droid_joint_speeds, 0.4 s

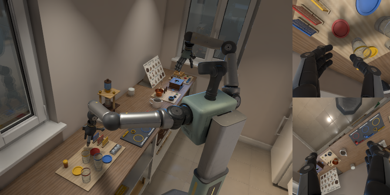R joints 156 11 -143 78 -84 68 38, 525 -193 562, 0 0 -100, 0 100 0, 126, tips 0 -75 145, 23 74 147, 0 74 147, -23 74 147. L joints 104 79 -118 84 -72 -6 74, 470 630 137, 8 17 -98, -93 36 -2, 45, tips 0 32 145, 23 -31 147, 0 -31 147, -23 -31 146. Torso joints 787. Base. Camera -645 906 1198, 72 -47 -52, -50 -86 9

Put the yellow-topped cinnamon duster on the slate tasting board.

[-0.01, 0.02, 0.02, 0.02, 0.01, -0.03, 0.03, 0.00, 0.000, 0.000, 0.000, 0.000, 0.000, 0.000, 0.000, 0.000, 0.000, 0.000, 0.000, 0.000, -0.10, 0.05, -0.12, -0.66, 0.26, 0.17, -0.63, 0.64, 0.000, 0.000, 0.000, 0.000, 0.000, 0.000, 0.000, 0.000, 0.000, 0.000, 0.000, 0.000, 0.006, 0.000, 0.000, 0.000]
